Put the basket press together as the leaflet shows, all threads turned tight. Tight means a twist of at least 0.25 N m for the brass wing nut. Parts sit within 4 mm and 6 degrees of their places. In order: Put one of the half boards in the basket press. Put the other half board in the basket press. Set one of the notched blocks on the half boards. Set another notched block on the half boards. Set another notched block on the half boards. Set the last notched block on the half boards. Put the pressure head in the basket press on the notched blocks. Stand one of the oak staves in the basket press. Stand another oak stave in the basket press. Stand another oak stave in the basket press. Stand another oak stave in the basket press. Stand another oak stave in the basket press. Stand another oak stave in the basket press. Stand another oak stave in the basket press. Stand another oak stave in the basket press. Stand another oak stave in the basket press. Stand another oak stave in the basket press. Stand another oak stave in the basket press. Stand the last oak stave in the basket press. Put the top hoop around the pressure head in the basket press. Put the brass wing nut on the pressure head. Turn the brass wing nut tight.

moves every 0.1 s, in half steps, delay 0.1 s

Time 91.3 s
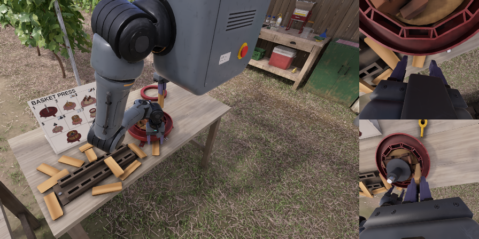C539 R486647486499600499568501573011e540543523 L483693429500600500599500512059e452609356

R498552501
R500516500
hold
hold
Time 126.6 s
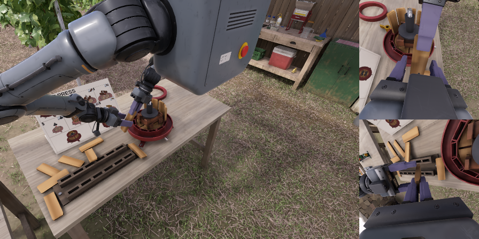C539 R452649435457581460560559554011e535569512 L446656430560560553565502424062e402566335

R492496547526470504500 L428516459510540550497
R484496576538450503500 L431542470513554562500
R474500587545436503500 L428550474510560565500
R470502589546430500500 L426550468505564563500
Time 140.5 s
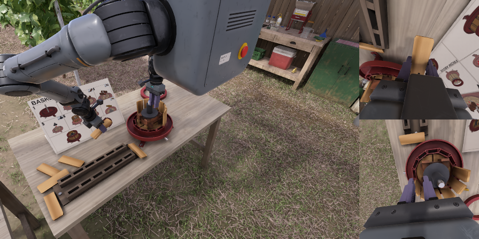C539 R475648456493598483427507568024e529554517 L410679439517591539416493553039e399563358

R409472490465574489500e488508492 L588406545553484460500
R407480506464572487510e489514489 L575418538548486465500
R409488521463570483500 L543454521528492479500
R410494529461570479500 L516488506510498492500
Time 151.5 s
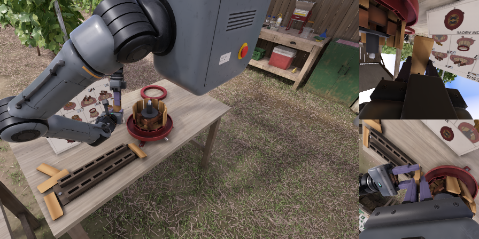C539 R430648452501594466496534594011e496554492 L430657450496534594400500496039e410580337

hold
hold
hold
L500498494
L496492454495500498500
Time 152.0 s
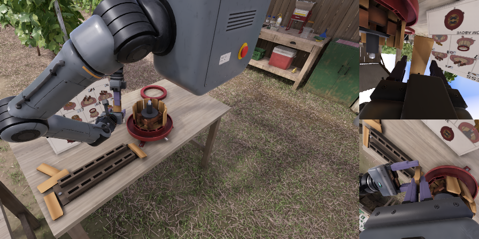C539 R430648452501594466496534594011e496554492 L430657450496534594400500496062e410580337

R504498500502498499500 L490488409489498494500
R535494505506486504500 L476506386479494487497
R572488515512472508500 L467528386469492483500
R602486516517462510500e559474568 L463536392465490480500
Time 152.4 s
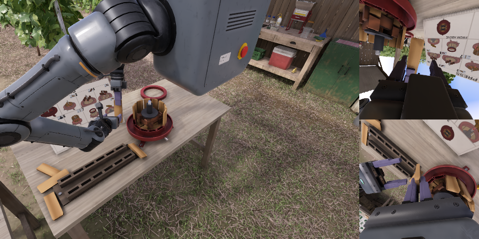C539 R433647452501595468491532594011e498553495 L427657433496543590400505494062e408571325

R616486501520456511500 L458538390464488481500
R622490492519454509500 L458540385462486481500
R624490491520452507500 L459538387462486481500e497446462
R623488494522452506500 L459538387463484483500e498452470
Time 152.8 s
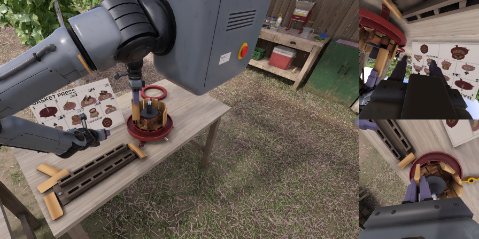C539 R458644454500598482460516590011e511548508 L419665408497566575403516482059e407558312

R617492494519454505500 L457536388461484486500
R595512495515462500500 L460536384461482486500
R568536495511472500500 L458536385462480488500
R535566496506486500500 L456534384461480490500
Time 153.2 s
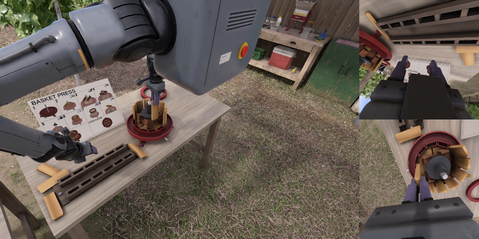C539 R482644453500600497431502573011e517545513 L410673383498585553409521464059e408549306

R511580500 L459534387461480490500
R500554500 L458534385462480492500
R498518501 L458532385463480494500
L461532386463478494500
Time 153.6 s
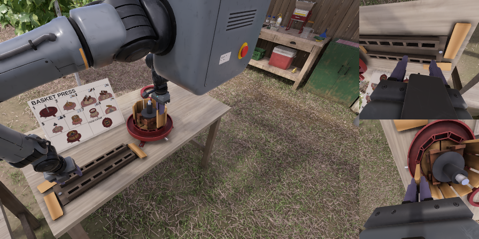C539 R487658453500600500427500568011e517554511 L401680357499596527418514445059e408546303

L463534392464480496500
L475544424475486497500
L486550461487492499500e490534532
L496534486e491524525
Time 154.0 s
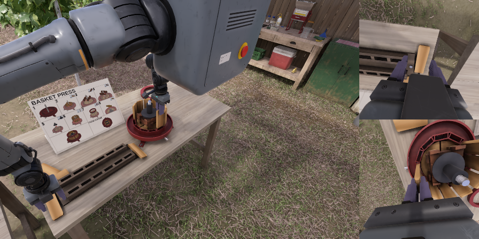C539 R487658453500600500427500568011e518554511 L394688334500600503427502432059e408549306

L497510499
hold
hold
R505506502 L500524500
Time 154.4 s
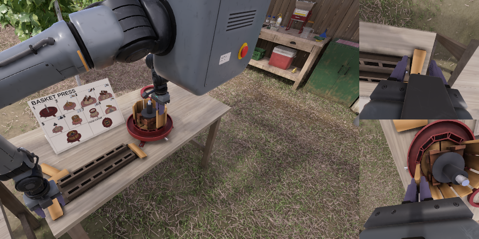C539 R487658453500600500427500569011e518554511 L393693332500600500428500431059e406552309

R510514502498500501500 L501546497499500503500
R508522503 L504548498
R503530501 L502540499
R499538498 L497532499
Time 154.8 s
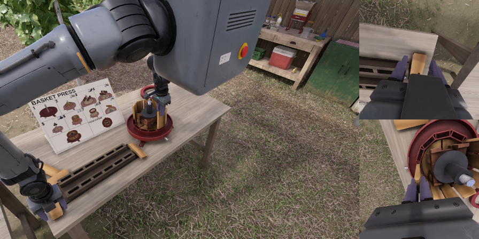C539 R488661454500600499427500569011e519556511 L394700332500600500428500431059e407558313

R500542500 L500528500
R500528500 L500518500
hold
R500502500
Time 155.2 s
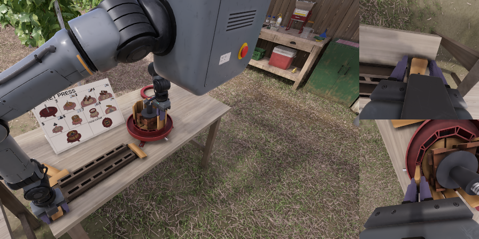C539 R488668453500600499427500569011e519560510 L393706332499600500428499431059e407564316

L498500501500500500460
L500500500500500500460
L500500500500500500460
hold
L500500500500500500460
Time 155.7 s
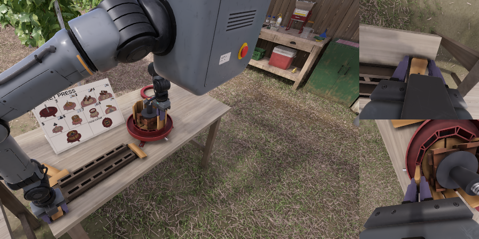C539 R488668453500600499427500569011e519560510 L393706332499600500428499431046e407564317

L500500500500500500460
L500500500
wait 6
R500502500500500500513
hold
hold
hold
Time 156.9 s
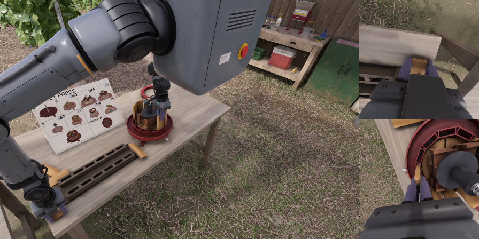C539 R488668453500600499427500569011e519560510 L393706332499600500428500431039e407564317

hold
hold
R500480500 L501482502500502500500
R499446498 L502448506
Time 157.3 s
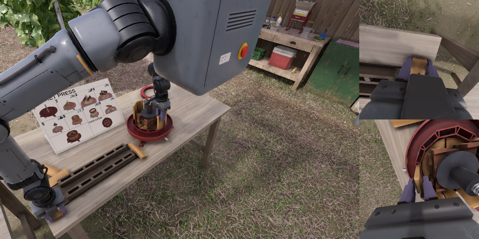C539 R488668453500600499427500569024e519560510 L393706332500600500427500431039e407564317

R486418497494506500500e496450517 L513432527507506501500
R464406491485518500500 L536442561520514500500
R446412490476530495500 L555458590526520500500
R428428485468540492500 L562464602529522503500
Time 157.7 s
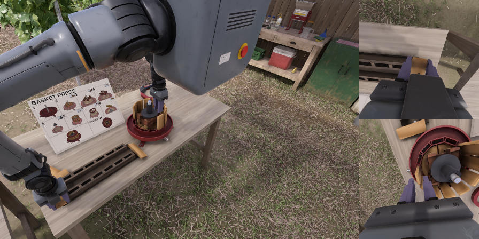C539 R483650452500600492434506575024e520551513 L399693341499600509422505437039e407554309

R411450479462548488500 L561464604530522505500
R396474474455556482500 L563462604531522507500
R386488472451558477510 L561462604532522508500e500506504
R384492473449558472500 L563464604532522508500e496510512
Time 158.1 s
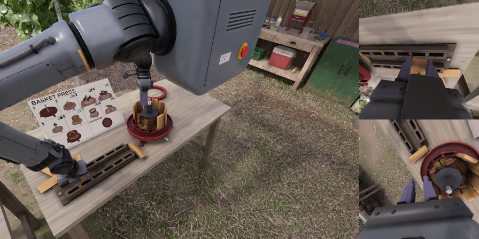C539 R462641447502592462469537587024e519550513 L412685365498595531412514454039e408552307

R411494479461544475500 L564466606532522508500
R459498491482520488500 L564468606531520511500
R493502499 L566470605531520513500
L568472606532520515500
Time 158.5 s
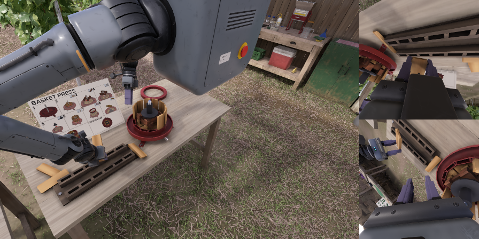C539 R447640443503581441498559581034e511556506 L426678388498585553405515472039e407556310

L564472606532518515500
L564472606530518515500e507556547
L566470605531518517500e510558554
L563470604532516519500e517562556
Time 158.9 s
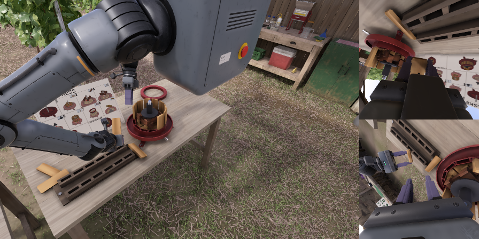C539 R448640443502581441497559581034e512556506 L440671412497570571401507489039e408567319

L550478577525512513500
L524490537511504506500
hold
L498500496500500500500
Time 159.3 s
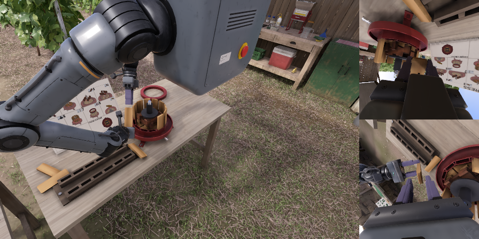C539 R448640443502581441497559581034e512556506 L448668426497559581400500496039e411577328

hold
R501508497498500501500 L500500500
R502520488496498502500
R503528481
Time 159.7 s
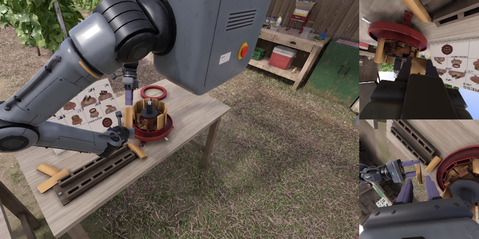C539 R448641443502580441497559580034e512557506 L448668425497559581400500496039e411577327

R501528482498500501500
R501524482
R501522482
R501518487500500500466
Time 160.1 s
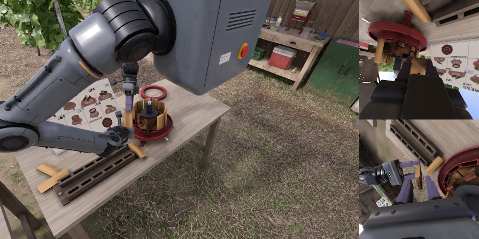C539 R448647439502580440496561580034e511560504 L448668425497559581400500496039e411577327

hold
hold
hold
hold
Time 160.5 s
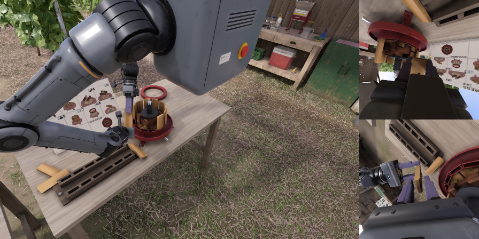C539 R448649437502580440496561580023e511562502 L448668425497559581400500496039e411577327

hold
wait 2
L500500500502500499523
hold
hold
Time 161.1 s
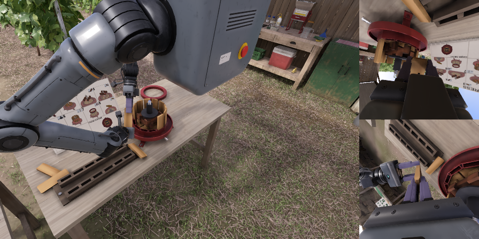C539 R448649437502580440496560580011e511562502 L448668425497559581400500496039e411577327

R500500500
hold
hold
hold
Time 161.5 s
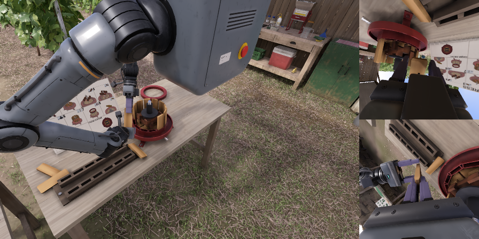C539 R448649437502580440496560580011e511562502 L448668425497559581400500496061e411577327

hold
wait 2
R519502503512496502500 L503490486496500502500
R554504510532488508500 L508474462491496499500
R586508507552482511500 L519486468479484496500
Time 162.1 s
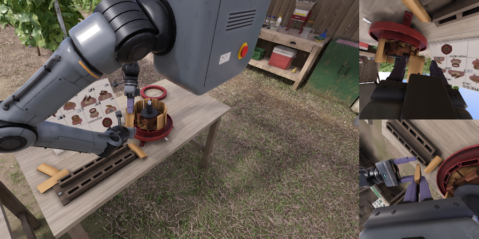C539 R451649438503584445493555583011e511561503 L449666423496560580400500496062e411577326

R608514500565478510500 L537520506463470494500
R607518503564476508500 L548542532453458496494
R589518510554478505500 L551548528449452502500
R553524523538486502500 L552548506450450506500e567584591
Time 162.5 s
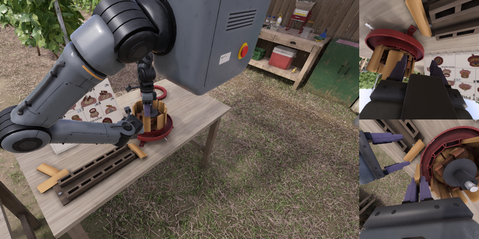C539 R473652439500599488475512596011e512557506 L457671424481580556404498471062e414582332

R513530542518494501500 L554546484454448509500
R494526542 L555544466456446514500
R494514522 L557544450458446520500
L543546452467458520500
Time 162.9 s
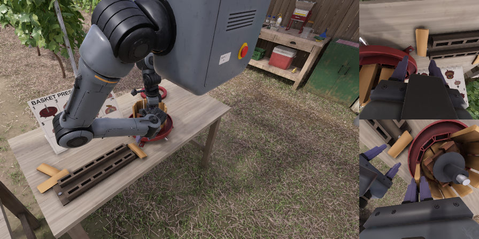C539 R477658447500600500471500596011e510558504 L469681420460591515423476440056e430599351

R499500498 L519550468479474513500
L502542484490488506500
L497520493
hold
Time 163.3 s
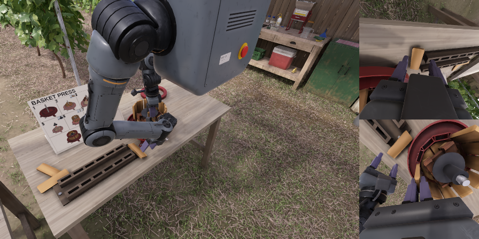C539 R477658447500600500471500596011e510558504 L473690414452587495437461433056e444606359

hold
hold
R504504500 L491520499
R508510499 L483540496
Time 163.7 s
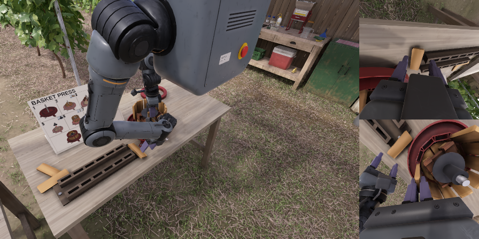C539 R477658447500600500471500596011e510558504 L473690414452587495437461433056e444606359

R508514499 L482542493499500498500
R504516500 L485532495
R501522502 L484528498
R500528500 L487524499500500500460
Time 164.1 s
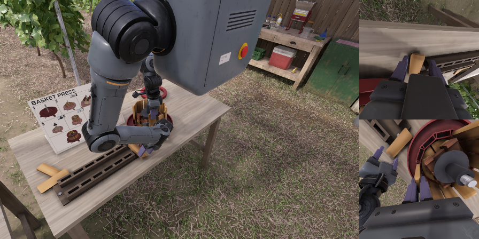C539 R478661447500600500471500596011e511559504 L469699413452588494437462433056e447607355

R502532499 L493516499500500500460
R502534499 L496506502500500500460
R500522500
L500498500500500500460
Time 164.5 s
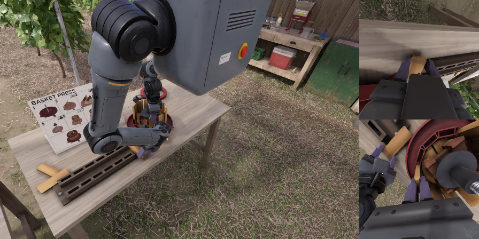C539 R478668447499600500471500596011e512563503 L467702413452588494437461433040e449608354

L502500499500500500490
L502500499500500500490
L500500500500500500490
hold
hold
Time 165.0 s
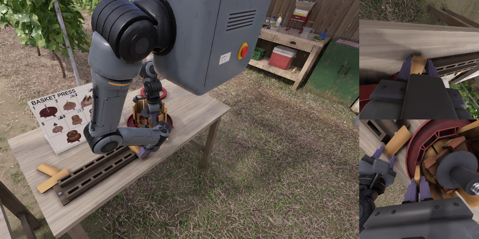C539 R478668447499600500471500596011e512563503 L467702413452588494437461433039e449608354

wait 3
R500504500500500500513
hold
hold
R502502499
R500492500 L500494500
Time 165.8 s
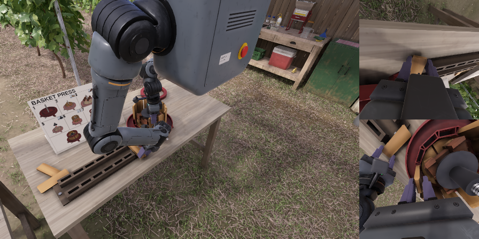C539 R478669447500600500471500596024e512564503 L467702413452588494437461433039e449608354

R496462502e493474509 L498466501502500499500
R486432504496502500500e494458518 L491438499504502498500
R452432514482508499500e506458526 L466432492513514495500
R418448526471514497510 L443438487524526490500
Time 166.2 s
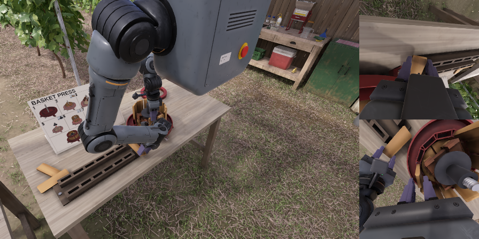C539 R477661447499600498471501596024e511559505 L467695412453588496436463433039e443606354

R395456529462516497500 L426446490534534488500e400432416
R389458529459516496500 L423456502541540489500e415424406
R388460534458516494500 L429472521548544491500e432426420
R390460533458514494500 L433484537552544494500
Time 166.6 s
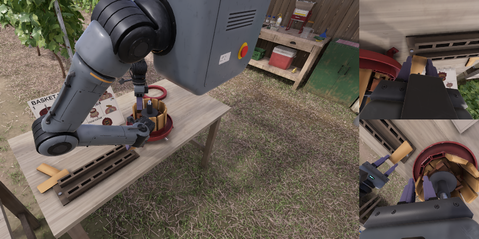C539 R456650453501596472483527595024e512553508 L452683411463589528419484444039e423592337

R396460531460514493500e438482456 L440488543551540498500
R406464529464514491500e422470439 L447488544548538501500
R431472522475510493500e439474443 L453480552550536505500
R468486511e471486473 L454466567553534508500
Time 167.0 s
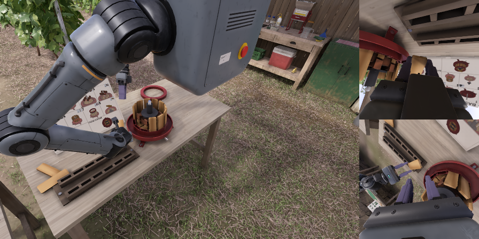C539 R433642459503583445495555583034e499549498 L439679420480571567405502469039e414581328

R497500503498502501500e497500499 L469454580554530510500
R503502501 L477442590552526511500
L486452569538518508500
L493478531517508504500
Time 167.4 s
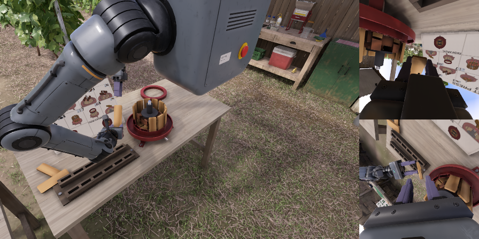C539 R429640460502581441497559581034e496548495 L431670437494538592400502493039e414583334

hold
L499500498
hold
R502502499
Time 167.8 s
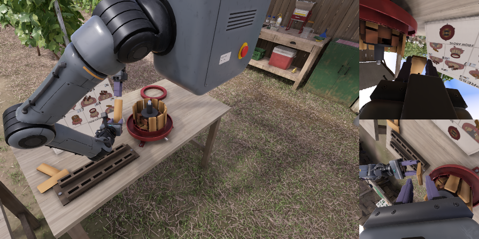C539 R429640460502581441497559581034e496548495 L430667440497531595400500497039e414584336

R508512492503500501500
R513524484506502504500
R509528481
R503526481
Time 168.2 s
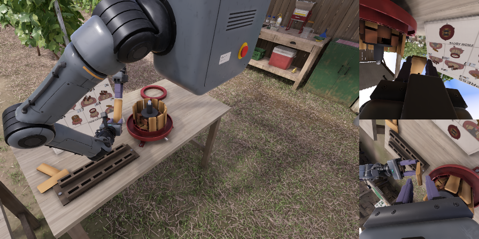C539 R431643459500582443497557582034e498549496 L430667440497531595400500497039e414583336

R497526482
R497524484500500500466
R501514491
R501504497
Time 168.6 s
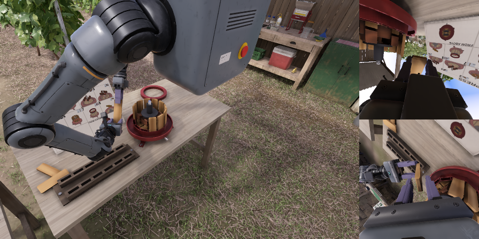C539 R431648455500582443497557582034e497553494 L430667440497531595400500497039e414583336

hold
hold
hold
hold
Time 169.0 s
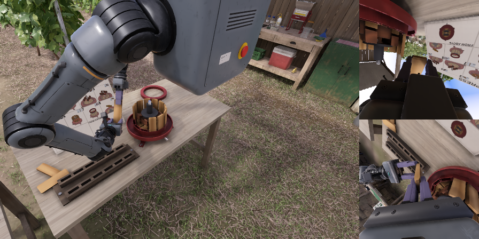C539 R431649454500582443497557582011e497553494 L430667440497531595400500497039e414584336

hold
L500500500500500500523
hold
hold
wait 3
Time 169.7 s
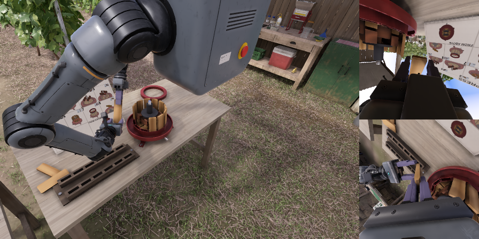C539 R431649454500582443497557582011e497553494 L430667440497531595400500496053e414584336

hold
hold
L498498490
L493490453497496493500
R501498502501504497500 L484488416492490482494
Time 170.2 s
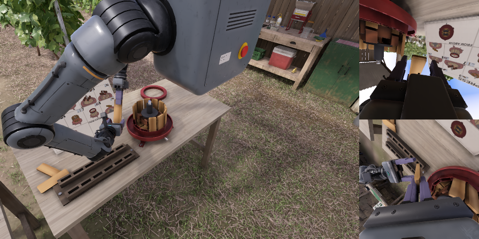C539 R431649454500582443497556582011e497553494 L430666439497531595400501496062e414583335

R505490511510520487500 L461502408483480464500
R509480522522540475500 L442516418478470447500
R511478521530558468500 L432522427474464439500
R515484509532568467500 L431524425474458439500e486450461
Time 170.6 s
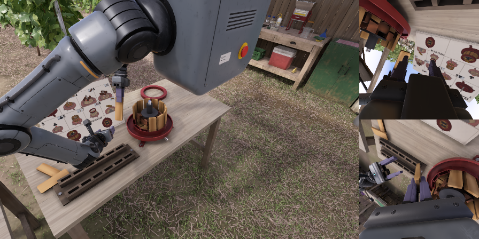C539 R432646458499589454522545586011e499552497 L421667419492546589408530476056e411574321

R517496504533572471500 L432524420476454443500e488454466
R518508506535574475500 L433524422478450447500
R518522506535576481500 L433524422478446448500
R517532504535576485500 L433524422479444450500
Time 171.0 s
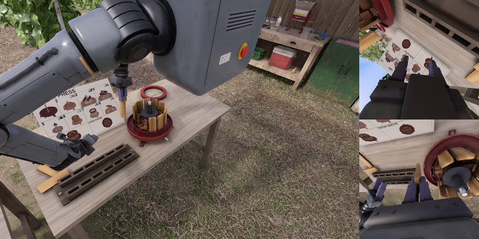C539 R436646459499598479573515567011e501552498 L406673402486565575443557441056e409563313

R523538508531566491500 L432524420479440455500
R530538509524550496500 L430522421481438460500
R543538514513528499500 L432522420485434463500
R547534515 L434522419483432466500
